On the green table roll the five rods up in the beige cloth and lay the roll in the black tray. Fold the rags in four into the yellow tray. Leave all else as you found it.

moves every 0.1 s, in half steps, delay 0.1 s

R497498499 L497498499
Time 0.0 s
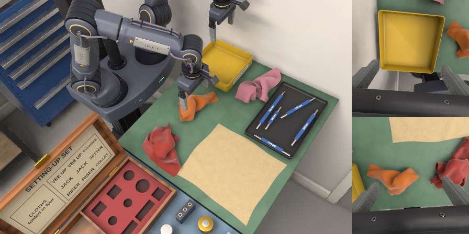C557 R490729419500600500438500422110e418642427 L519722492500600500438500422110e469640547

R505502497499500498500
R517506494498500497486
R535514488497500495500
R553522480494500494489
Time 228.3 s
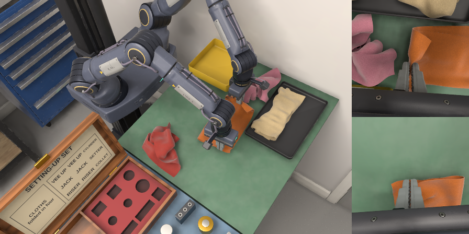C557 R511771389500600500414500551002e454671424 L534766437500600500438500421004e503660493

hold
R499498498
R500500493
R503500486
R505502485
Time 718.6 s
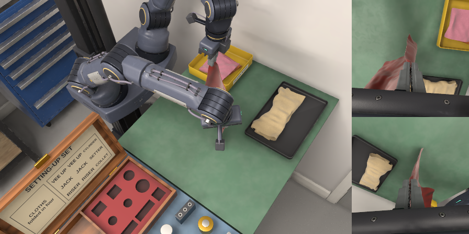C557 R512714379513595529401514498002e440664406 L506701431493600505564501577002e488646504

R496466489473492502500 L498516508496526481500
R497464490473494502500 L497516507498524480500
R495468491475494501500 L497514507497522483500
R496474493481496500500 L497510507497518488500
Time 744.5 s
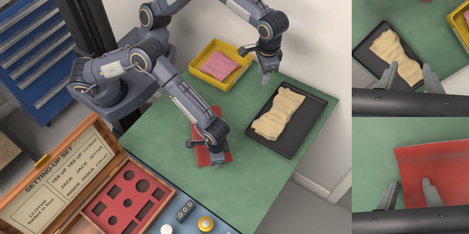C557 R505775378499600505488495599043e456675420 L550724431500600500488500599044e504660494

R498504501498500501500
R498504501498500501497
hold
R498504504500500500493
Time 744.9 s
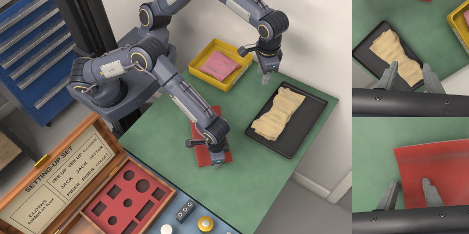C557 R505775378499600503488496599043e456675421 L550724431500600500488500599044e504660494

R497504507
R497504507502500499496
R497504507
R496504505503500501496
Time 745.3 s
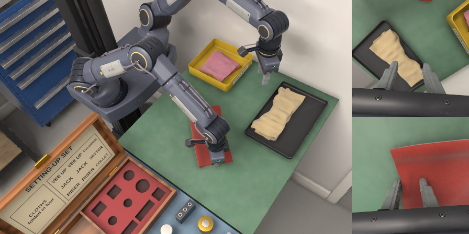C557 R505775379499600504488496599032e456675421 L550724431500600500488500599044e504660494

R497504507
R497504507501500502496
hold
R497504507503500501496
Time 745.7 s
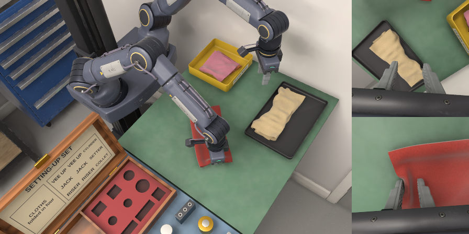C557 R505775379499600505488495599024e456675421 L550724431500600500488500599044e504660494

R496504509
R497504507504500500497
R496504509
R498504508504500500496
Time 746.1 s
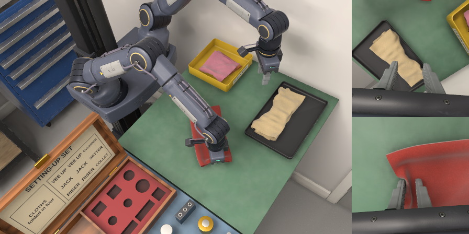C557 R505775380499600507488493599018e456674421 L550724431500600500488500599044e504660494

R496504509
R496504509503500501496
R497502511
R496502509501500502496
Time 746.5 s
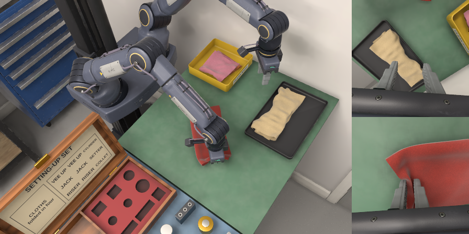C557 R505775381499600508488492599012e456674421 L550724431500600500488500599044e504660494

R498502508
R497504507500500500497
R497502507
hold
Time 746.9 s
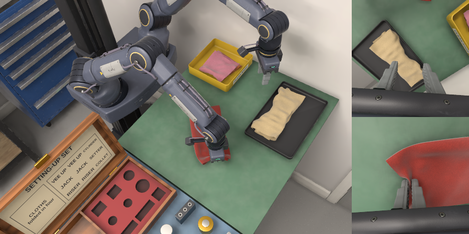C557 R505775382499600508488492599005e456674421 L550724431500600500488500599044e504660494

hold
R498502504
R498502504500500500490
hold
hold
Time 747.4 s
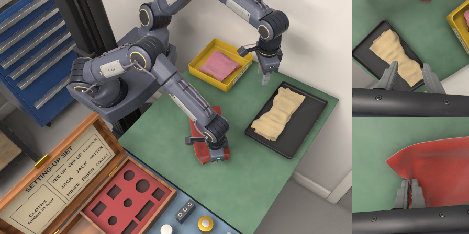C557 R505775383499600508488492599005e456674422 L550724431500600500488500599044e504660494

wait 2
R498500504
R496494505503500501500
R497484507
R497472507503500501500
R497464511
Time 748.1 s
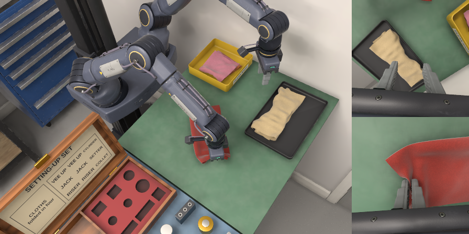C557 R504772384498600510488490599005e455672422 L550724431500600500488500599044e504660494

R497462511
R496470509
R497478507
hold
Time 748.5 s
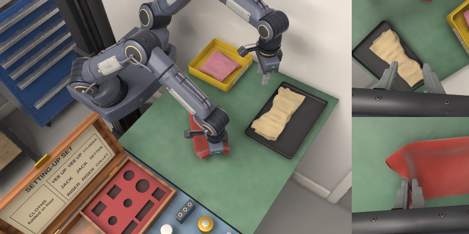C557 R504767385498600510488490599005e453669423 L550724431500600500488500599044e504660494

hold
hold
R499492505497500499500
R497484511492500498500
R495472522486500497500
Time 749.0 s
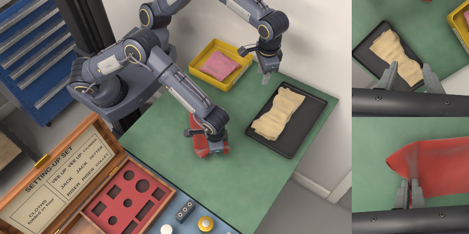C557 R504766386498600509488490599005e452668424 L550724431500600500488500599044e504660494

R494466529480500498500
R495462538475500497500
R493462542472500496500
R491466547470500497500
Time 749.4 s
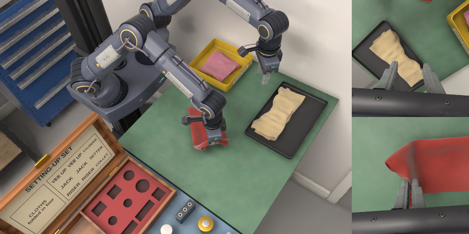C557 R504760391500600497488503599005e449662435 L550724431500600500488500599044e504660494

R492474549468500498500
R493480554467500496500
R491488555467500496500
R490496557467500496500
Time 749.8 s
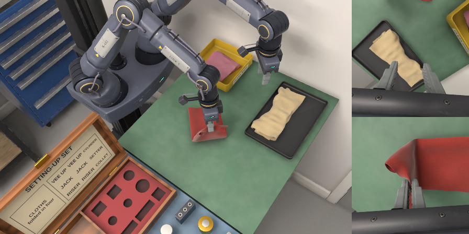C557 R502754402503596473489528595004e444657460 L550724431500600500488500599044e504660494

R491504555470500497500
R491514555472500496500e491544608
R493522554475500497500e492560615
R492528552480500498500e495572608
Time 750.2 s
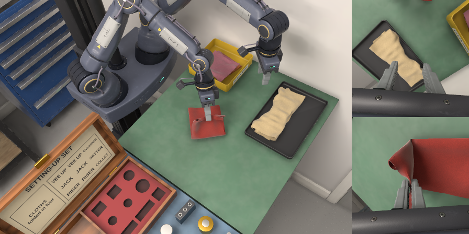C557 R501756414505588453489547588004e442665482 L550724431500600500488500599044e504660494

R492530549487500498500e494570590
R491532543497500499500e495554561
R492530537503500501500
R494524529505500501500
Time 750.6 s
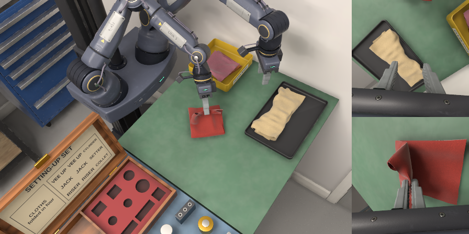C557 R500761423506585447490553584004e440675495 L551724432500600500488500599044e504660494

R495516519505500501500
R496506509504500500500
hold
hold
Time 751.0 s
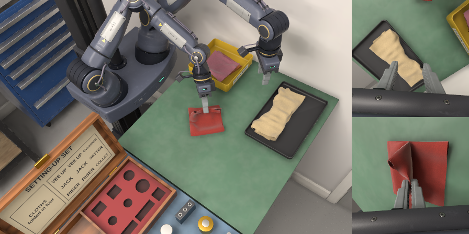C557 R499765427505586450490550586004e440676496 L551724431500600500488500599044e504660494

R498500501
hold
hold
R497502502
R496506505502500499500
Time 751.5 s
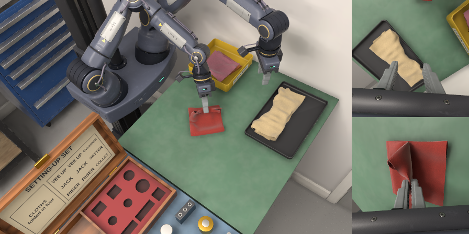C557 R499765427505587450490550586004e440676496 L551724432500600500488500599044e504660494

R495510508503500501500
R496514509504500500500
R496516512505500501500
R496516512505500501500
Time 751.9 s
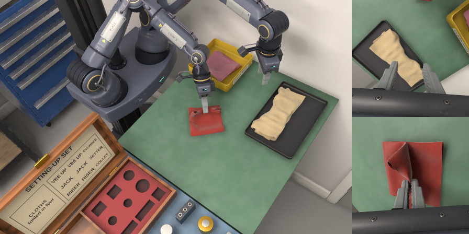C557 R499767429505587452490548587004e440676496 L551724431500600500488500599044e504660494

R496512509
R497508507502500499500
R498504504502500499500
R498500501
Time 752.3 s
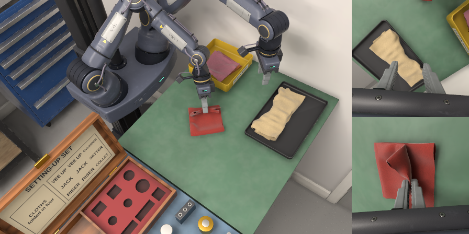C557 R499770431505589454489546588004e441677496 L551724431500600500488500599044e504660494

hold
hold
hold
R497498502500500500510
R497498502500500500503
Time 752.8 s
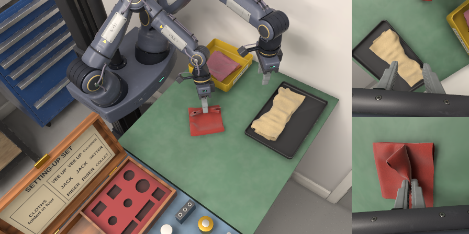C557 R499770431505589455489546588004e441677496 L551724431500600500488500599044e504660494

R498496504500500500506
R498496504
R498496504502500499507
R496496505
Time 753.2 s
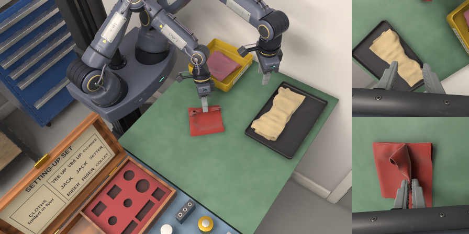C557 R499770432505589455489545588007e441676496 L551724431500600500488500599044e504660494

R496496505502500499505
R497496507
hold
R498496504
